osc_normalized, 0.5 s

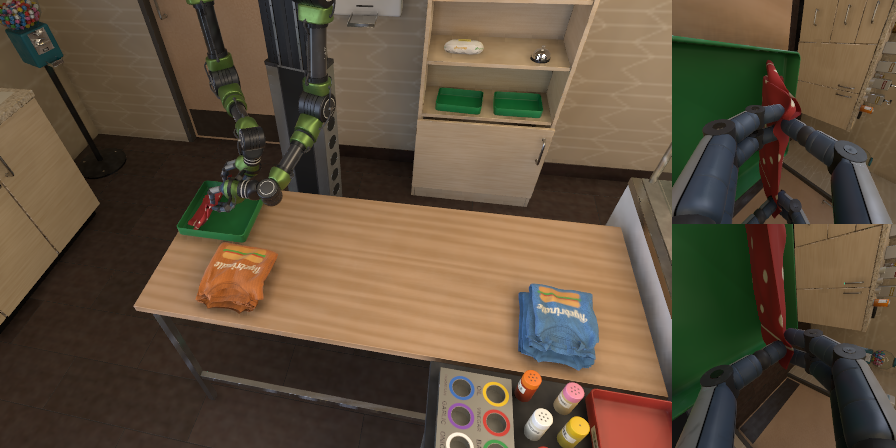R 357 -48 117, 21 -76 -62, 17 -59 79, 0, tips 0 -6 141, 12 8 144, -12 9 144. L 487 -12 118, 21 -75 -62, 16 -60 78, 0, tips 0 6 141, 12 -8 144, -12 -8 144. Base. Camera 1249 950 1190, -58 -36 -73, -47 88 -6

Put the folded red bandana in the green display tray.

[-0.041, 0.147, -0.097, 0.019, 0.013, 0.000, 1.00, 0.000, 0.000, 0.000, 0.000, 0.000, 0.000, 0.000, 0.000, 0.000, -0.042, 0.149, -0.099, 0.010, 0.006, 0.001, 1.00, 0.000, 0.000, 0.000, 0.000, 0.000, 0.000, 0.000, 0.000, 0.000, 0.000, 0.000, 0.000]
